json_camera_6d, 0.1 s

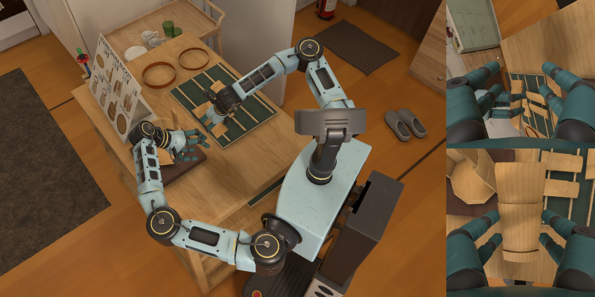R -41 -104 1417, -27 26 93, 72 -58 37, 51, tips 19 -34 131, 19 34 131, -19 34 131, -19 -34 131. L -84 -2 1288, 74 18 65, -61 60 52, 54, tips 19 35 131, 19 -35 131, -19 -35 131, -19 35 131. Base. Camera 1328, -5 -57 -82
{"right": {"position": [-0.041, -0.104, 1.417], "rotation": [-0.636, -0.771, 0.035, 0.724, -0.580, 0.373], "gripper": 0.051, "thumb": [0.019, -0.034, 0.131], "index": [0.019, 0.034, 0.131], "middle": [-0.019, 0.034, 0.131], "ring": [-0.019, -0.034, 0.131]}, "left": {"position": [-0.084, -0.002, 1.288], "rotation": [0.290, 0.782, -0.552, -0.610, 0.595, 0.523], "gripper": 0.054, "thumb": [0.019, 0.035, 0.131], "index": [0.019, -0.035, 0.131], "middle": [-0.019, -0.035, 0.131], "ring": [-0.019, 0.035, 0.131]}, "base": [0.000, 0.000, 0.000]}

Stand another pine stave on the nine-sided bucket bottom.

{"right": {"position": [-0.038, -0.086, 1.401], "rotation": [-0.748, -0.658, -0.093, 0.557, -0.697, 0.452], "gripper": 0.037, "thumb": [0.019, -0.030, 0.131], "index": [0.019, 0.028, 0.130], "middle": [-0.019, 0.028, 0.130], "ring": [-0.019, -0.028, 0.130]}, "left": {"position": [-0.084, -0.002, 1.288], "rotation": [0.290, 0.782, -0.552, -0.610, 0.596, 0.523], "gripper": 0.055, "thumb": [0.019, 0.036, 0.131], "index": [0.019, -0.036, 0.131], "middle": [-0.019, -0.036, 0.131], "ring": [-0.019, 0.036, 0.131]}, "base": [0.000, 0.000, 0.000]}
